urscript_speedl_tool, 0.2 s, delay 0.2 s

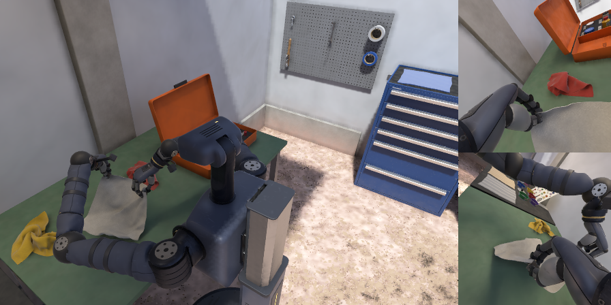R -344 859 917, -14 99 -7, -89 -15 -43, 0, tips 16 41 122, 24 55 124, 6 53 124, -10 43 56, -22 42 51. L -517 832 1008, 6 98 17, 18 16 -97, 0, tips 16 -37 125, 23 -50 125, 8 -50 127, -10 -43 56, -22 -41 51. Base. Camera 1803, 0 58 82, 100 -1 0

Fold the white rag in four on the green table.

speedl(in_tool([-0.001, 0.038, -0.132, -0.10, 0.01, -0.08]), a=5) # right
rq_move(255) # right
set_thumb([0.000, 0.000, 0.000]) # right
set_index([0.000, 0.000, 0.000]) # right
set_middle([0.000, 0.000, 0.000]) # right
set_ring([0.000, 0.000, 0.000]) # right
set_little([0.000, 0.000, 0.000]) # right
speedl(in_tool([0.003, -0.032, -0.135, 0.07, 0.03, 0.11]), a=5) # left
rq_move(255) # left
set_thumb([0.000, 0.000, 0.000]) # left
set_index([0.000, 0.000, 0.000]) # left
set_middle([0.000, 0.000, 0.000]) # left
set_ring([0.000, 0.000, 0.000]) # left
set_little([0.000, 0.000, 0.000]) # left
set_base([0.000, 0.000, 0.00])
